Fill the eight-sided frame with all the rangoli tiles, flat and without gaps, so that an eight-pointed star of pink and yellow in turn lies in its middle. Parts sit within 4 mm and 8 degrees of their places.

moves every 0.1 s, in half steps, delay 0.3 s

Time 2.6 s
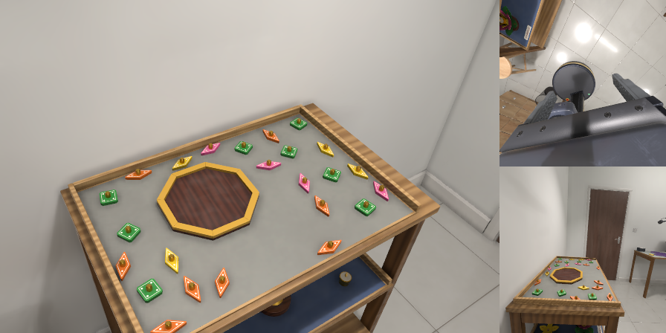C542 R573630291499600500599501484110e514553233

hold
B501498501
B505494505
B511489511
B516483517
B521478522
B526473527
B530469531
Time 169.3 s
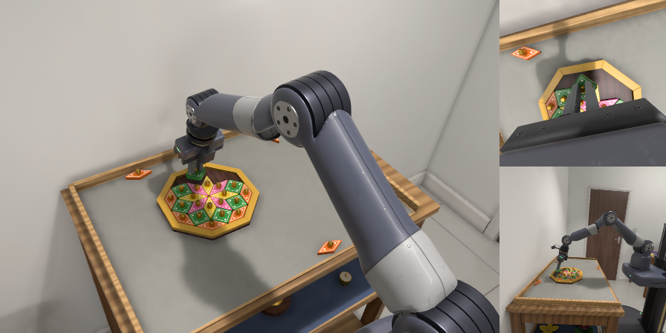C542 R472693463484596521581500559012e526594392

hold
R503498500
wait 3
R502512501
R500522503
R502524501502500501500
R501516498
R502514497
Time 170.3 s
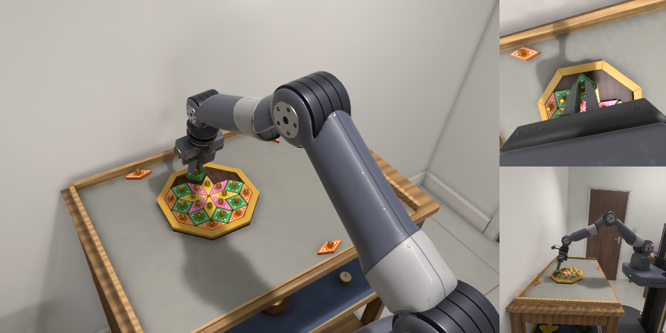C542 R473695463484596521581500559012e526595392

R502512497
hold
R502500497
hold
hold
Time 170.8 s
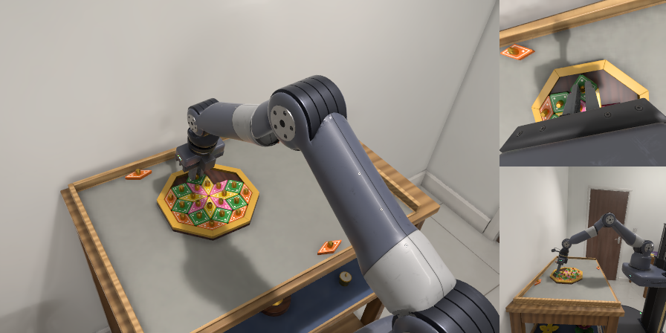C542 R473699463483596522581500559012e525597393

R503500500500500500510
R503500500500500500508
hold
hold
R501494498
R501474498
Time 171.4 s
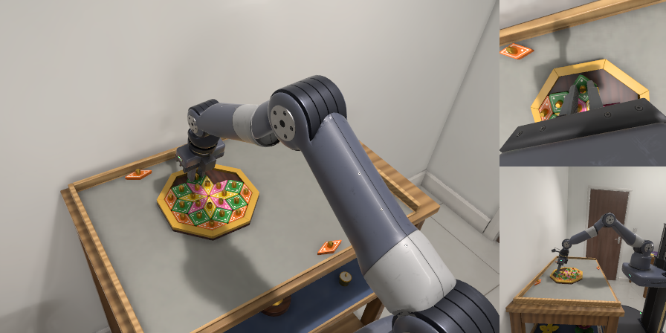C542 R473699463483596522581500559020e525597393

R496456499
R470460502505498504500
R439476506508498506500
R414490509511498509500
R399496513513498510500
R396504513513500510500
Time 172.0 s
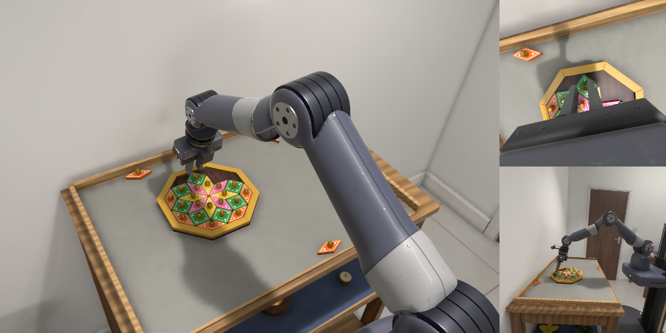C542 R468692463482595524580500560020e524596391

R399512510513500510500
R413516508513498510500
R438516508509498507500
R468508505506500505500
R490502500502500504500
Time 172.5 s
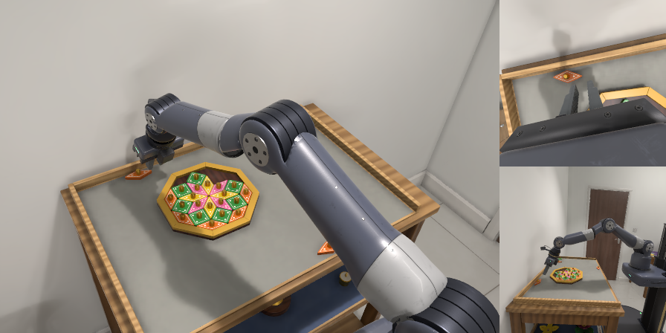C542 R444693466475591533580500560020e514609391

hold
hold
R503514500
R503530500
R503526500
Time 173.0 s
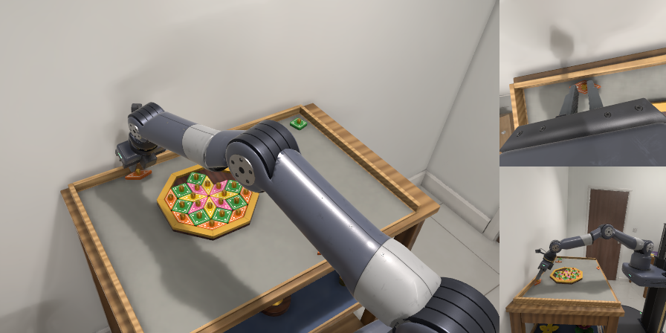C542 R435696467471588537579501561020e510617390

R502510501
hold
hold
hold
R504498498500500500488
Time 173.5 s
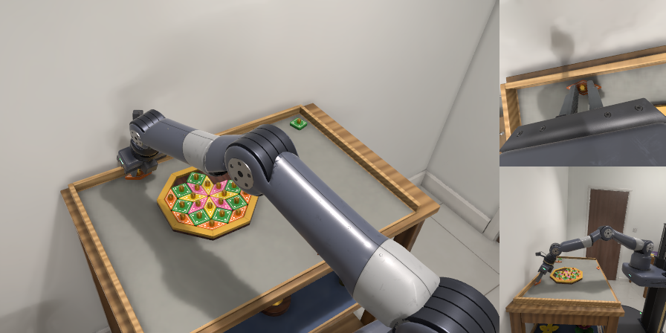C542 R435701468471588537579501561020e509620391

hold
hold
hold
R500482500
R501454498
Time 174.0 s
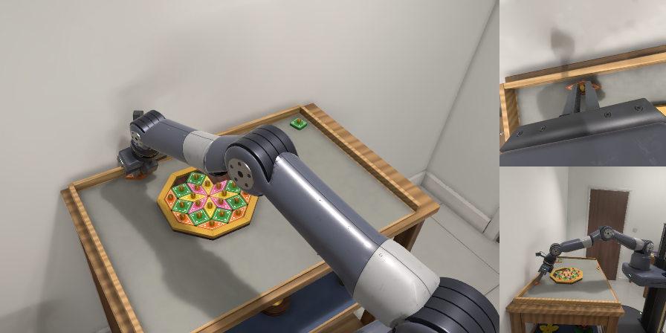C542 R435701468471589537579501561012e509620391

R515442497500492500500
R539456489500480500500
R561474487500470500500
R576482483500466500500
R582490483500464500500
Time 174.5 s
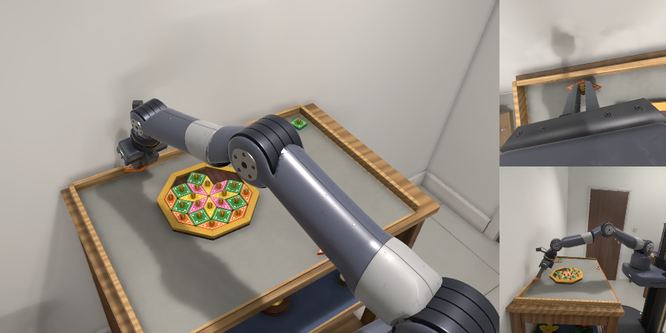C542 R437692467470588536577501564012e511614390

R583498481500464500500
R573506484500466500500
R558514487500468500500
R540512491500476500500
R518504496500488500500
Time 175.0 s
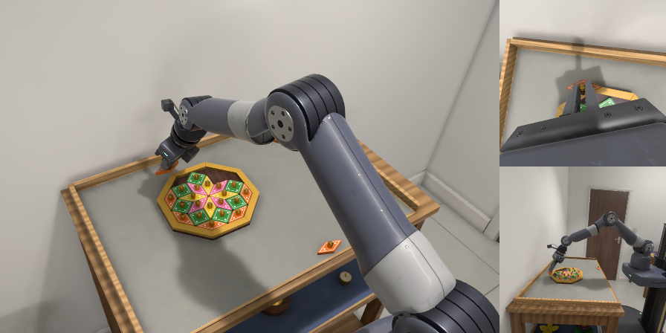C542 R457690463459588525553501585012e524595391

hold
hold
hold
R501512498
R502524497
